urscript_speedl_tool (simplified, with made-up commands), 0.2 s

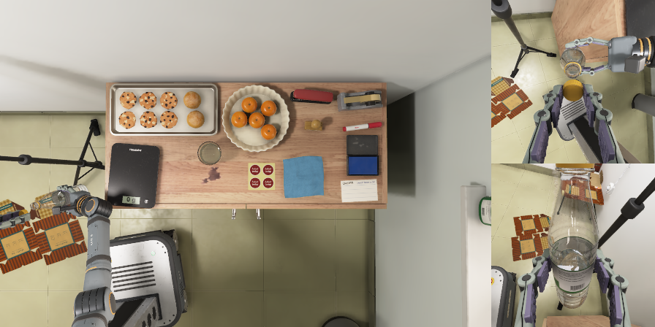R -652 1347 -86, -80 59 12, 0 -20 98, 57. L -721 1205 -137, 38 90 19, 92 -35 -19, 30. Camera 2117, 0 100 3, 100 0 0

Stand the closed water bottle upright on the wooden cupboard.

right: speedl(in_tool([-0.001, -0.001, 0.004, 0.00, 0.00, 0.00]), a=5)
right: rq_move(130)
left: speedl(in_tool([0.027, 0.005, 0.026, 0.00, 0.00, 0.00]), a=5)
left: rq_move(211)
